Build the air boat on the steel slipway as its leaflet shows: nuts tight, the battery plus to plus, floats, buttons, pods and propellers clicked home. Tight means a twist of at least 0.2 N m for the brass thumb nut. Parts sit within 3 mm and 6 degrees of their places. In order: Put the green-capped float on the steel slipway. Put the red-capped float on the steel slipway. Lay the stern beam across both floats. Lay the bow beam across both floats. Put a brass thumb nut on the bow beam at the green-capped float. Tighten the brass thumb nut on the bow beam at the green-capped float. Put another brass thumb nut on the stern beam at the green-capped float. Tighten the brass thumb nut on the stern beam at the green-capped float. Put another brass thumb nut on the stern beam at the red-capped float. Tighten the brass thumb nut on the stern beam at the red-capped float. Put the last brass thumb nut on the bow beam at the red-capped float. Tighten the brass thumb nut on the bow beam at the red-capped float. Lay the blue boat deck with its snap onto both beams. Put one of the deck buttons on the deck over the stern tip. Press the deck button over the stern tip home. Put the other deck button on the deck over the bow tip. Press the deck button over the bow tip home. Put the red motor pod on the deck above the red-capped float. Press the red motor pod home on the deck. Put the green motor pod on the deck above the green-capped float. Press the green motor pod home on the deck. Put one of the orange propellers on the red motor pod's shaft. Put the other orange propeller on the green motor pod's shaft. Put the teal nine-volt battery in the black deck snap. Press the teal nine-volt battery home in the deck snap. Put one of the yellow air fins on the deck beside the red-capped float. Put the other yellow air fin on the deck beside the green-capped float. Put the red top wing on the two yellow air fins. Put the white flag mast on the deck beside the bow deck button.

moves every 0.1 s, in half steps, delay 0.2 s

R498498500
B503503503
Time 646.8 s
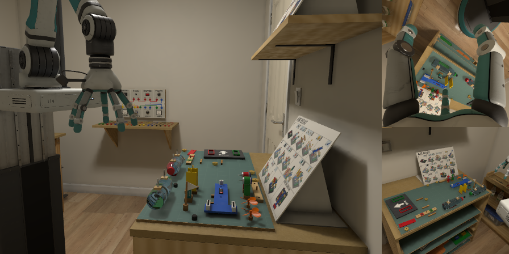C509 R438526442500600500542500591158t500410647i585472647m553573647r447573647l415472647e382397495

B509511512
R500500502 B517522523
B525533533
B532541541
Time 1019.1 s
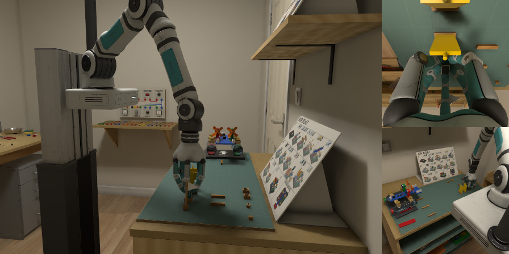C509 R499582465499600491547493412026t500476647i523492647m510511650r485520647l487494649e459432505

hold
R498490504
R498478504
R498466502
R498460502
R500458500
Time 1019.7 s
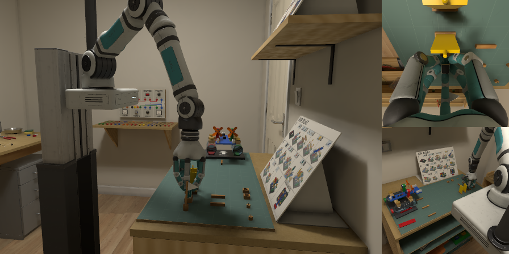C509 R499580465499600491548493412026t500476647i523492647m510510650r485520647l487494650e458430505

R498464500
R498478500502500500500
hold
hold
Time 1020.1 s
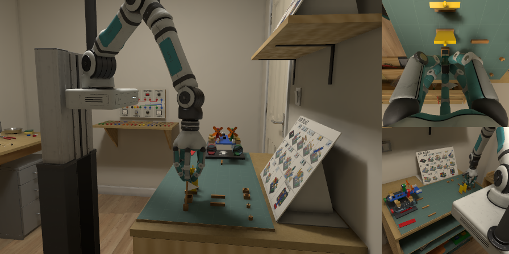C509 R499571465499600491547493412026t500476647i523492647m510510650r485520647l487494650e455425508

R498500502
hold
hold
R498484502
R498472502
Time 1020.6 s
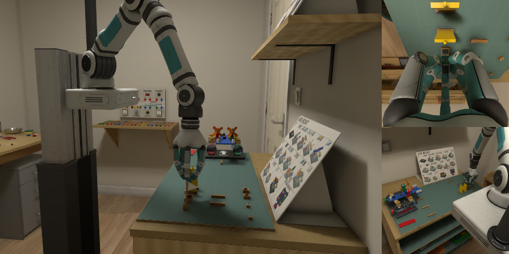C509 R499571465499600492547493412026t500476647i523492647m510510650r485520647l487494650e455424508

R498466500
R498466500
R498468500
R500468500
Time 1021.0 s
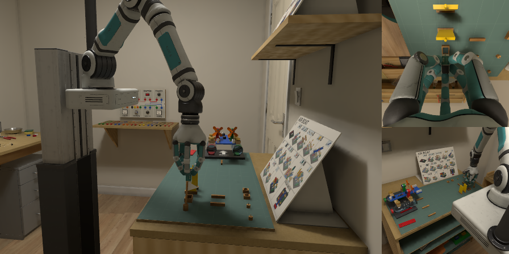C509 R498566465499600492547493412026t500476647i523492647m510510650r485520647l487494650e453421509

R500468502
R498466502
R498466502
R498466500
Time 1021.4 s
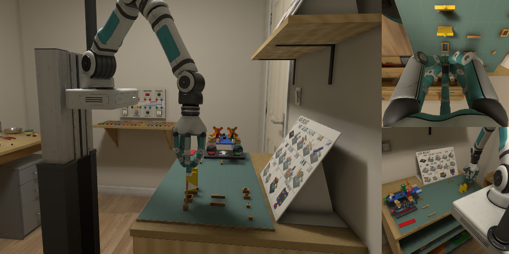C509 R499559465499600492547493412026t500476647i523492647m510510650r485520647l487494650e450417512

R498462504500496500500
R501454510500490500500
R510444535500472500500
R519440566500454500500
